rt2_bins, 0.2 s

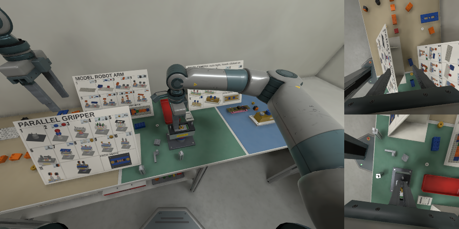R 515 -15 142, 0 0 -100, 98 21 0, 9. L 501 438 306, 0 0 -100, 98 21 0, 76. Base. Head 0 46. Camera 136 2 612, 69 0 -72, 0 -100 0

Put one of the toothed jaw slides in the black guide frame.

0 128 129 128 128 130 128 198 128 128 128 128 128 128 104 128 128 128 128 128
